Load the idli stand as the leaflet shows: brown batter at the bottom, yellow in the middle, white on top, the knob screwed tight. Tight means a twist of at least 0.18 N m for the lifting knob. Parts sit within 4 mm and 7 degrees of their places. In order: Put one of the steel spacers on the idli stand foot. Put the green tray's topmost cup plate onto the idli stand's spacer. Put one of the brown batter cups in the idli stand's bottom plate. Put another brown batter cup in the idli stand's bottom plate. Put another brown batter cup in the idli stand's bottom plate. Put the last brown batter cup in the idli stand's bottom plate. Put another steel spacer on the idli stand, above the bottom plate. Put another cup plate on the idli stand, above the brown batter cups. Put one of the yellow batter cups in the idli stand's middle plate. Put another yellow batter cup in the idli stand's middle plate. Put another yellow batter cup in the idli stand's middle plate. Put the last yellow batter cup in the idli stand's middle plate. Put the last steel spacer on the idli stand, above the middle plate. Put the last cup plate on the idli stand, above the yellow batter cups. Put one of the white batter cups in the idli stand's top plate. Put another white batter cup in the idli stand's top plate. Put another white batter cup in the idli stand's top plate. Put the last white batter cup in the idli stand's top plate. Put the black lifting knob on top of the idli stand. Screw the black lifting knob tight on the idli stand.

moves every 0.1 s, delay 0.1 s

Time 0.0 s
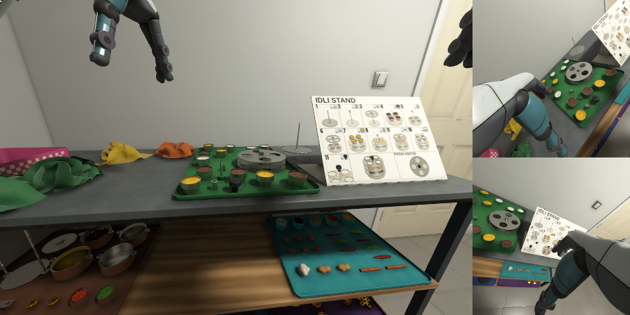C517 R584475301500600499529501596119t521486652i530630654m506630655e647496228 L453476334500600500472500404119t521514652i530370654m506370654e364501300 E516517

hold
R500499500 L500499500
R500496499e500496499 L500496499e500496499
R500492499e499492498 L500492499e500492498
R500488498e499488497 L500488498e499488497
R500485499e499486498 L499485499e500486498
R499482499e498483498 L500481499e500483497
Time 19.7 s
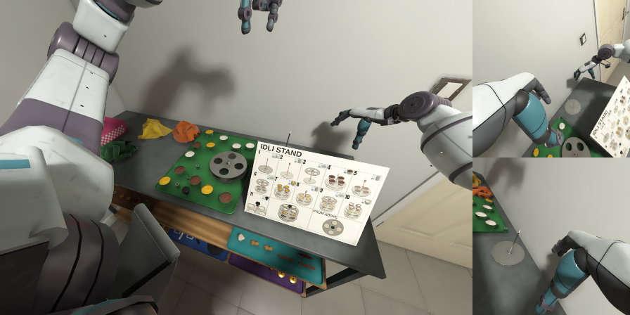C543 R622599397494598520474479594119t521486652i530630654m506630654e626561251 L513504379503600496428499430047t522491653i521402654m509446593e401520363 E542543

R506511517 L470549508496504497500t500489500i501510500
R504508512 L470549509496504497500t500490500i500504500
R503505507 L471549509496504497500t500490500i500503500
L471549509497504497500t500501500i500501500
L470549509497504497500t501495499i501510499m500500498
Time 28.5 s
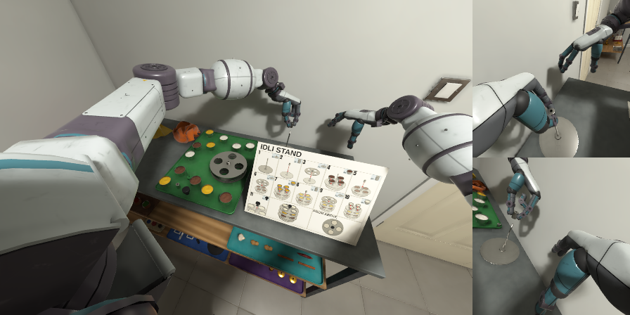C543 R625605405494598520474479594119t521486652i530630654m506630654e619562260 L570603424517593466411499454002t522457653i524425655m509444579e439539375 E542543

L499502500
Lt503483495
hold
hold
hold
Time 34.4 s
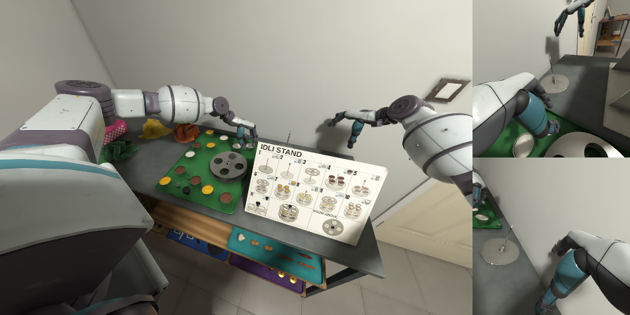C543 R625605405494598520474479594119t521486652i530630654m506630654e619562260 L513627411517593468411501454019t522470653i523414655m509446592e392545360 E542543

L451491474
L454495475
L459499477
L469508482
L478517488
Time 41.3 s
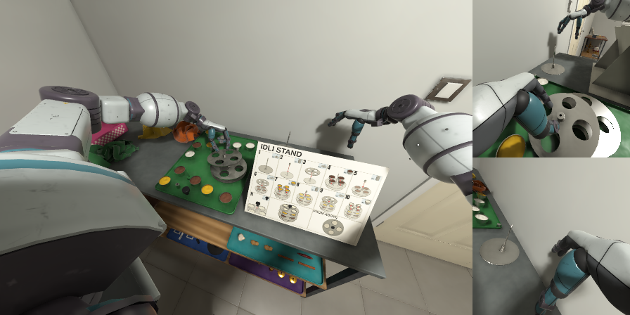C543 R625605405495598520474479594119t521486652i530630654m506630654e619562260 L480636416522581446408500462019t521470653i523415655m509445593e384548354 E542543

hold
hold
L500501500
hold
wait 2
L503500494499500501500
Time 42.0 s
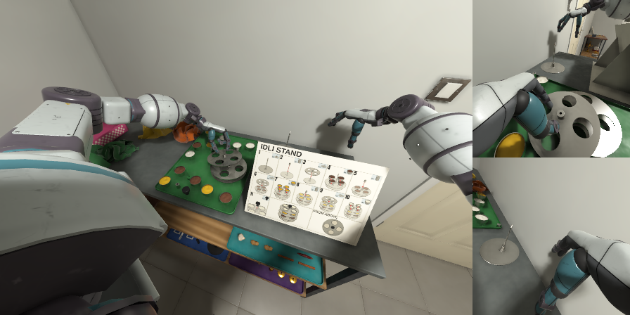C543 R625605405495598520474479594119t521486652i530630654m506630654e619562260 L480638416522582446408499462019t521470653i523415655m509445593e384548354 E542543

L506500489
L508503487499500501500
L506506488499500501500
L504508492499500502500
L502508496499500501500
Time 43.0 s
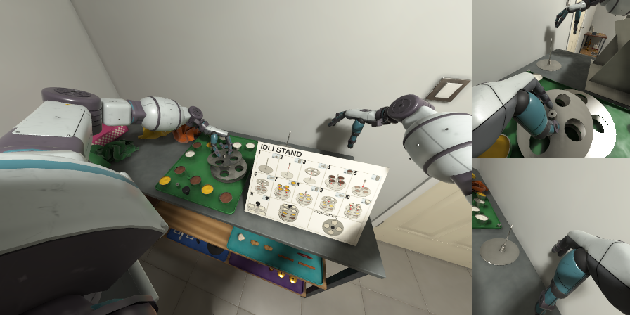C543 R625605405495598520474479594119t521486652i530630654m506630654e619562260 L483640411520581445408496462019t521470653i523415655m509445593e384549354 E542543

hold
hold
Lt500499501
Lt500497500i500503500
Lt500495500i500505500
Lt500494500i501505500
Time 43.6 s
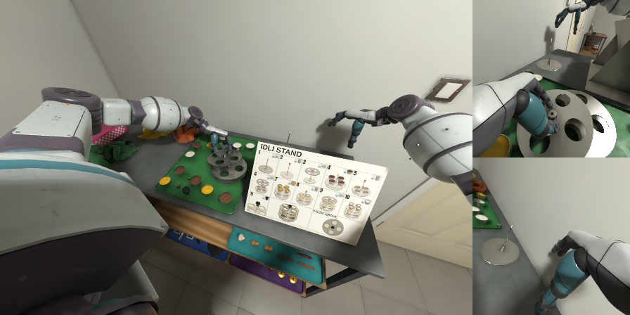C543 R625605405495598520474479594119t521486652i530630654m506630654e619562260 L483640411520581445408496462019t521470653i522415655m509445593e384549354 E542543

Li501506500
Lt500495500i501505500
Lt499495500i500505500
Lt499494500i500506500
Lt499499500i500506500
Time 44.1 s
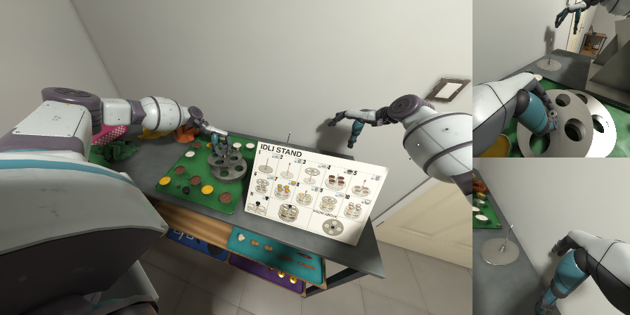C543 R625605405495598520474479594119t521486652i530630654m506630654e619562260 L483640411520581445408496462009t522464654i524422655m509445593e384549354 E542543

Lt500495498i501505498
Lt501486496i502512496m500500497
Lt502478493i503518493m500501496
Lt502477493i504520493
L500501498m500500496
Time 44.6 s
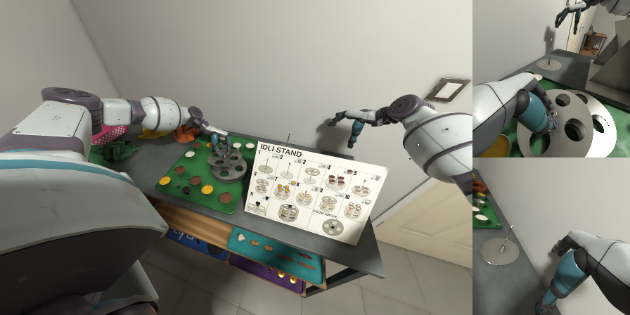C543 R625605405495598520474479594119t521486652i530630654m506630654e619562260 L483640411520581444408496462006t522462653i524425655m509445591e384549354 E542543

L499500497i503520493m500500496
L497498495m500500496
L496497494m500500496
L495494493t502485495i502515495m500500496
L495490494t501490497i501509497m500500496
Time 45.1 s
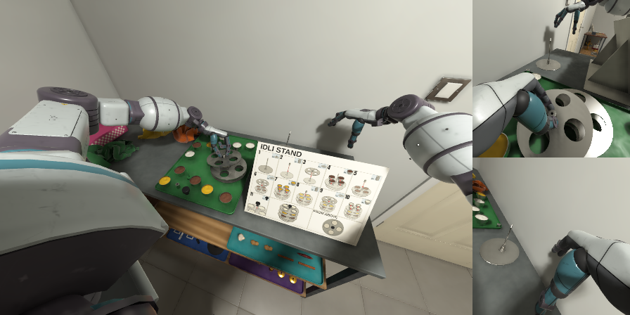C543 R625605405495598520474479594119t521486652i530630654m506630654e619562260 L482640409519581445408496462005t521461653i524425655m509446585e382548353 E542543

L496485495502500501500m500500496
L498480496507500502500t502488497i502511497m500499497
L500475498511500503500t502486496i502514496
L502472499513500503500t503484496i503516495m500499499
L504470501512500503500t503481495i503518494
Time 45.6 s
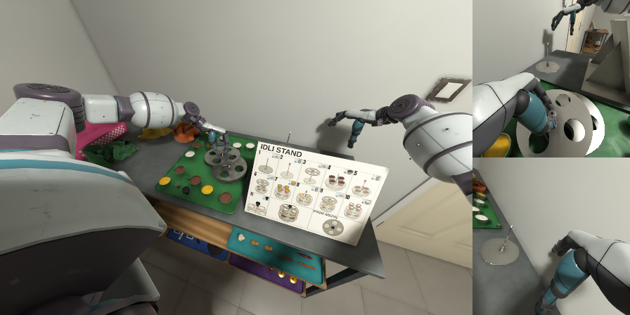C543 R625605405495598520474479594119t521486652i530630654m506630654e619562260 L480632407518586452408497462006t521461653i524424655m509445579e376544348 E542543

L504468503510500502500t503479494i503520493
L509468504507500501500t503479493i503521492
L515470505
L527475505
L540482508
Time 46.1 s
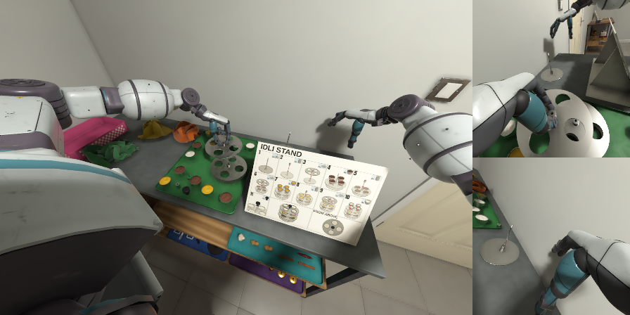C543 R625605405495598520474479594119t521486652i530630654m506630654e619562260 L484617409515593465408500461005t522461653i524425655m509444579e372540345 E542543

L551486510500499500500
L557488510500498500500e535504526
L558488511
L558487511501498500500
L557489509500498500500
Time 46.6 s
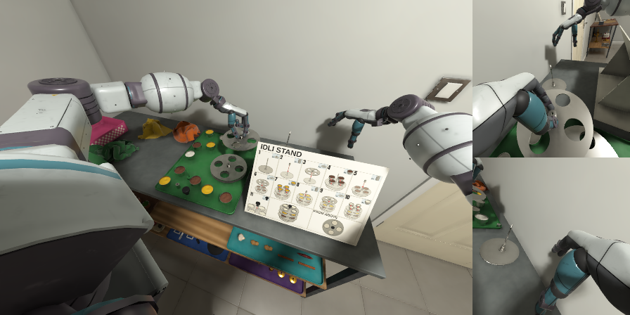C543 R625605405495598520474479594119t521486652i530630654m506630654e619562260 L505611413515592465408500460005t522461653i524425655m509444579e386542356 E542543

L557488510500497500500
L557489511
L558488511501498500500e546499519
L558489510501498500500e548497518
L558488510501497500500e549496516
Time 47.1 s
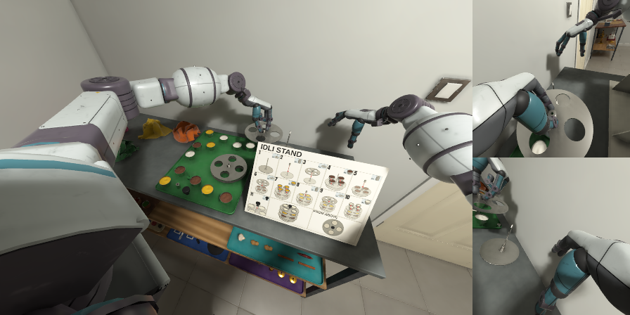C543 R625605405495598520474479594119t521486652i530630654m506630654e619562260 L534605418516592465410499457005t522461653i524425655m509444579e409544367 E542543

L555490510e548499513
L553490510501498499500e547499511
L546496509e542500508
L538506507501499500500
L525512505501499500500
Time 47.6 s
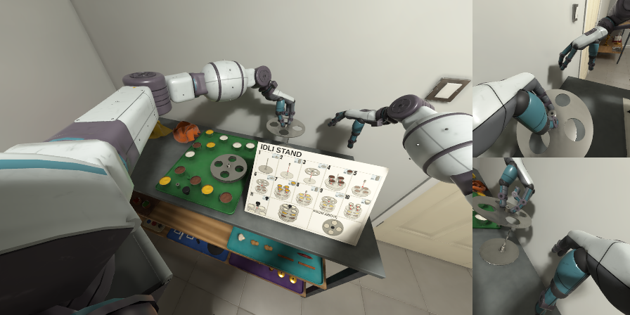C543 R625605405495598520474479594119t521486652i530630654m506630654e619562260 L564600424517592466411499454005t522461653i524425655m509444579e433544374 E542543

L512515503
L502514501
L499508500
hold
hold
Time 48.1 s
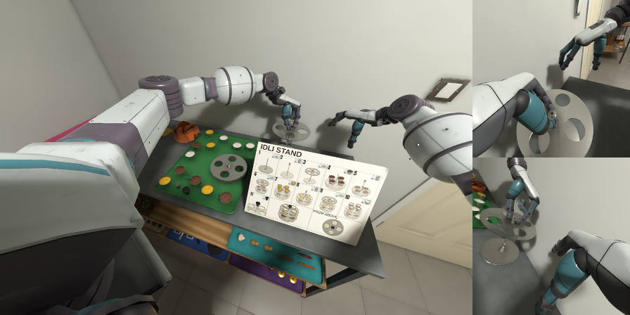C543 R625605405495598520474479594119t521486652i530630654m506630654e619562260 L571606425517593466412499453005t522461653i524425655m509444579e440546375 E542543

hold
hold
hold
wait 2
L500501500
L499502500
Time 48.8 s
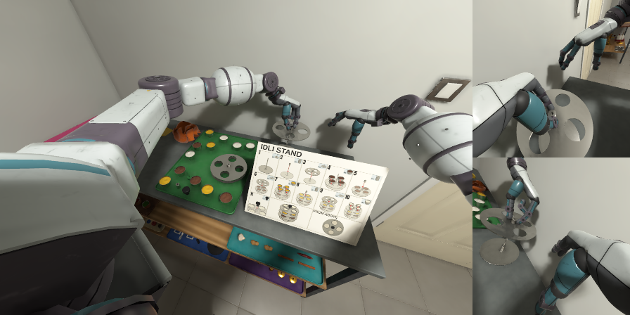C543 R625605405495598520474479594119t521486652i530630654m506630654e619562260 L571606425517593467412500453005t522461653i524425655m509444579e440546375 E542543

L499504501
L499505501
L500506500
L500506499
L500506500
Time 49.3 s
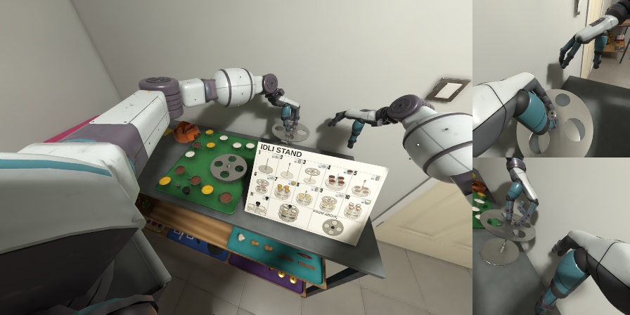C543 R625605405495598520474479594119t521486652i530630654m506630654e619562260 L570608425517593467412500453005t522461653i524425655m509444579e440548374 E542543

L500506500
L500504500
hold
hold
hold
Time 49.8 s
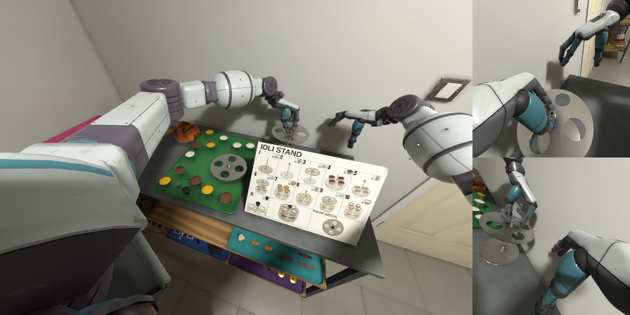C543 R625605405495598520474479594119t521486652i530630654m506630654e619562260 L571610425517593466412500453005t522461653i524425655m509444579e440549374 E542543

L500500500
Lt504479494
hold
hold
L500508500
L500518500
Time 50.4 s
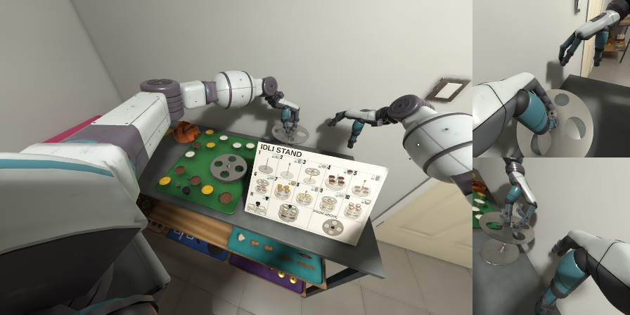C543 R625605405495598520474479594119t521486652i530630654m506630654e619562260 L571611425517593467412500453006t523461653i524425655m509444579e441549374 E542543

L499529500e503510499
L500535500e504512499
L500539500e505515498
L500540500
L500535501
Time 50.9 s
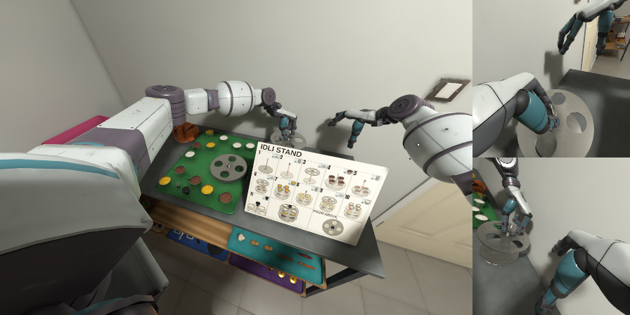C543 R625605405495598520474479594119t521486652i530630654m506630654e619562260 L570625425517593466411499453005t524460653i524425654m509444579e442554374 E542543

L499531500t500479493
L500523500501499500500
L500516500
L500507500
hold
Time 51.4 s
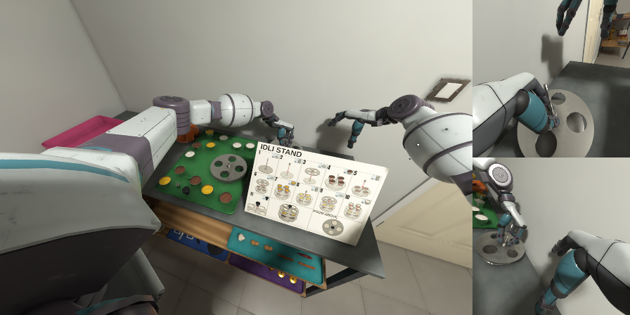C543 R625605405495598520474479594119t521486652i530630654m506630654e619562260 L571639425517593467412500453005t524460653i524425654m509444579e445562373 E542543

hold
hold
hold
Lt500489497i502510497
Lt499500500i500501500
L500501500t500501500i500499500
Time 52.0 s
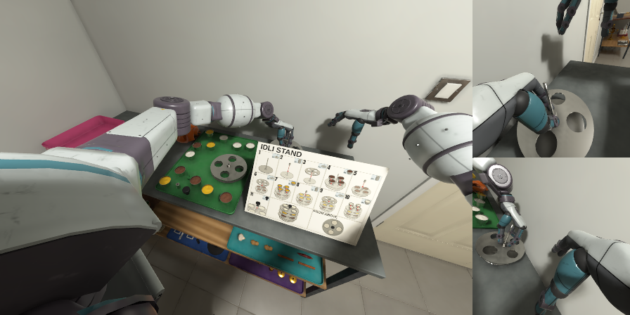C543 R625605405495598520474479594119t521486652i530630654m506630654e619562260 L571639425518593467412500453005t524460653i524425654m509444579e445562373 E542543

L500500500
L500499500t500501500i500500499
L500496500t500501500i500499500
L500482500t499505500i499496500m500500501e497489502
L500466500t498509499i499490500m500500502e494481503
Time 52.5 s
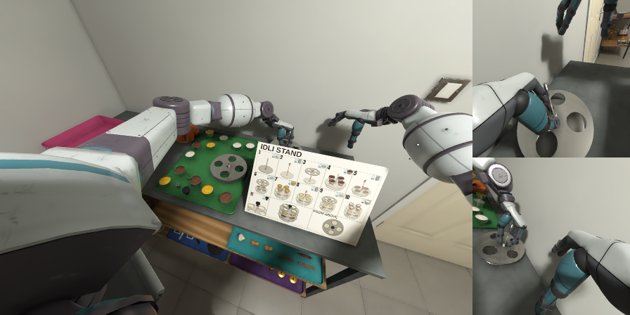C543 R625605405495598520474479594119t521486652i530630654m506630654e619562260 L570638425517593467412500453009t524463654i524422655m509444579e445562373 E542543

L500453499t498511500i499488500m500501509e492476504
L499450498i499491500m500500507e492476503
L500450500t498505500i499495500m500500508e493477503
L500452501t499502500m500500506e495479502
L500462500m500501505e497484502
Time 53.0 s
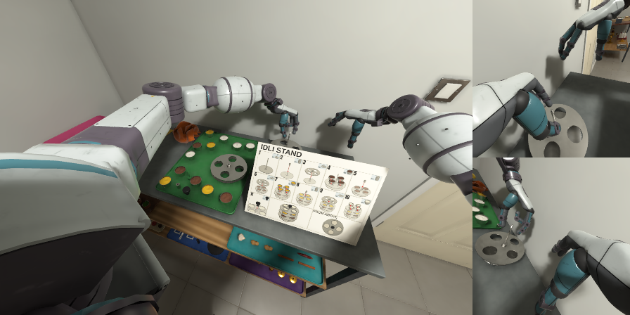C543 R625605405495598520474479594119t521486652i530630654m506630654e619562260 L571617425518593468412500453026t522474654i522410655m509445587e441551374 E542543

L500468500m500500502e498486501
L500481500m500500502
L500492500
hold
hold
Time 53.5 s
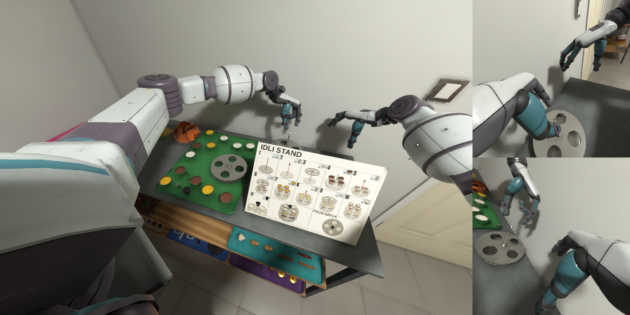C543 R626605405495598520474479594119t521486652i530630654m506630654e619562260 L571604426517593467412500453027t522475653i522409655m509446593e440546375 E542543

hold
Lt500501500i500498501
Lt499509501i501489502m499500512
Lt499522501i502477501m497483541
Lt500532499i506469499m496451556
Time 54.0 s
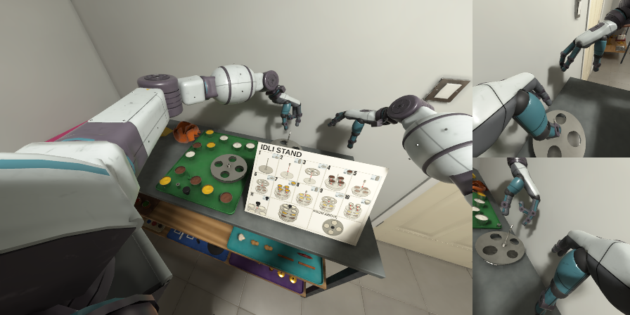C543 R626605405495598520474479594119t521486652i530630654m506630654e619562260 L571604425517593467412500453035t521480654i522402656m508446601e440546375 E542543

Lt501526498i509477498m501426545
Lt501519497i508486498m503450521
Lt500509498i506493498m504473502
Lm501489499
hold
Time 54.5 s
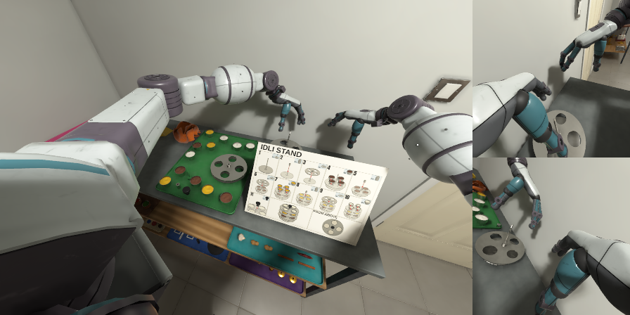C543 R626605405495598520474479594119t521486652i530630654m506630654e619562260 L571604425517593467412500453118t521513652i533371654m509377654e440546375 E542543

hold
hold
hold
L494493498t500493501i500505501m500502500
L487488496t500490501i500509501m500506500
L474490492501500500500t500488501i500511501m500509500
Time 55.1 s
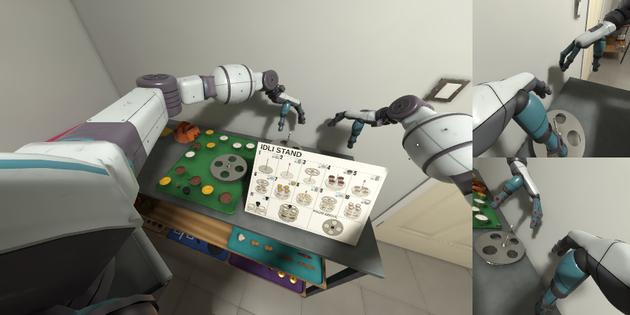C543 R625605405494598520474479594119t521486652i530630654m506630654e619562260 L569603425517593467412500453117t521510652i533373654m509371654e439545375 E542543

L463500488502501501500t500489500i500510500m500510500
L452508486502501502500t500489500i500510500m500511500
L447510484502501502500t500489500i500510500m500511500e448496488
L444512483503501502500t500492500i500511500m500511500e446495485
L444512482503501502500t500493500i500505500m500511500e445496481
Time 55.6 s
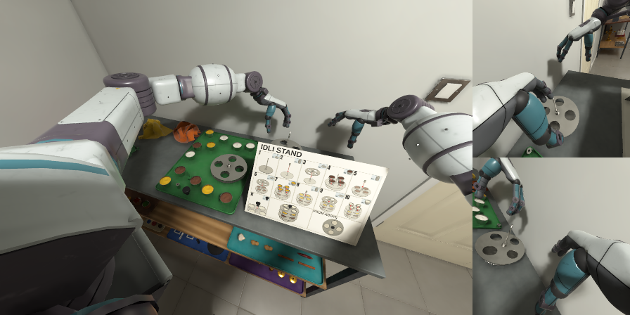C543 R625605405495598520474479594119t521486652i530630654m506630654e619562260 L548604419515595471412500453083t522492653i533390655m509388654e419543371 E542543

L444512482503501502500t500495500i500505500m500505500e448497479
L443512482503501502500t500496500i500504500m500505500
L443513482504501503500i500502500m500501500
L443512483504500503500t500492500i500504500m500505500
L443513482504500503500t500499500i500501500m500502500
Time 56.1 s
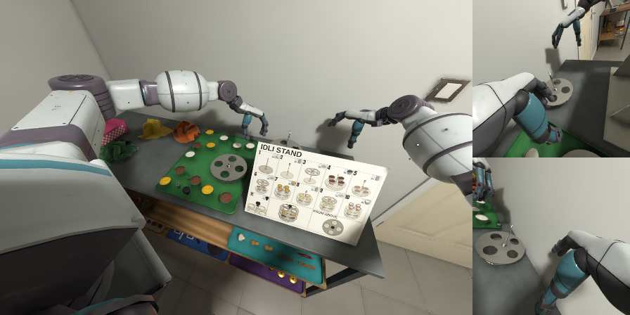C543 R625605405495598520474479594119t521486652i530630654m506630654e619562260 L520610410512597478411501454068t522486653i533398655m509397654e393542360 E542543

L443513482503501503500t500495500i500503500m500503500
L444512482504501503500t500503500i501500500m501500500
L444512483504501502500
L443512483504501502500i500499500
L443513483503501503500
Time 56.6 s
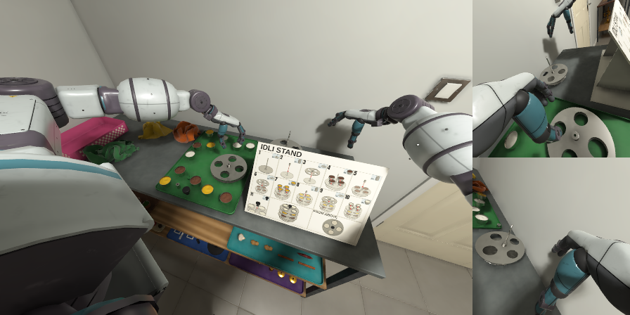C543 R625605405494598520474479594119t521486652i530630654m506630654e619562260 L491616402508599486411501455064t521484653i534399655m509399654e370539344 E542543

L443513482503501503500e466491462
L444513482504501503500e468492460
L444512482504500502500e469491458
L444512482503500502500e472491458
L443511483503500502500e474490457
